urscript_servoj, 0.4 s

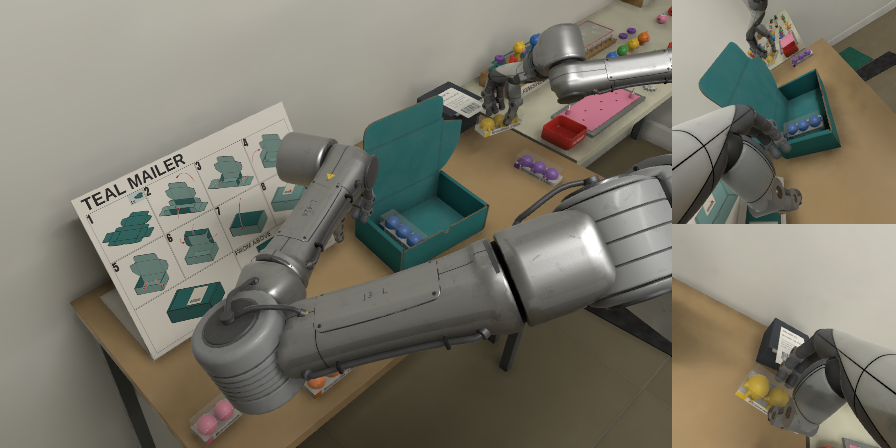R joints 45 57 -62 107 30 -66 73, 677 -278 129, 0 0 -100, 100 -9 0, 31, tips 14 26 134, 24 73 135, 7 73 135, -11 73 131. L joints 35 60 -45 120 71 -57 -10, 558 205 139, 0 1 -100, -41 91 1, 49, tips 13 -18 134, 25 -83 136, 6 -84 135, -12 -84 131. Torso joints 804. Base. Camera -121 698 916, 61 -41 -68, -56 -83 0
servoj([0.7810, 1.0023, -1.0866, 1.8720, 0.5321, -1.1453, 1.2699]) # right
rq_move(178) # right
set_thumb([0.014, 0.026, 0.134]) # right
set_index([0.024, 0.073, 0.135]) # right
set_middle([0.007, 0.073, 0.135]) # right
set_ring([-0.011, 0.073, 0.131]) # right
servoj([0.6023, 1.0437, -0.7904, 2.0920, 1.2474, -0.9935, -0.1726]) # left
rq_move(134) # left
set_thumb([0.013, -0.018, 0.134]) # left
set_index([0.025, -0.083, 0.136]) # left
set_middle([0.006, -0.084, 0.135]) # left
set_ring([-0.012, -0.084, 0.131]) # left
set_torso([0.804])
set_base([0.000, 0.000, 0.0000])

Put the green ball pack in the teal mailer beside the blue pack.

servoj([0.7814, 1.0011, -1.0872, 1.8697, 0.5333, -1.1450, 1.2688]) # right
rq_move(214) # right
set_thumb([0.015, 0.036, 0.132]) # right
set_index([0.024, 0.067, 0.133]) # right
set_middle([0.006, 0.071, 0.134]) # right
set_ring([-0.011, 0.072, 0.131]) # right
servoj([0.4925, 1.1102, -0.7292, 2.1397, 1.1089, -0.9515, 0.0354]) # left
rq_move(135) # left
set_index([0.025, -0.083, 0.135]) # left
set_base([0.000, 0.000, 0.0001])
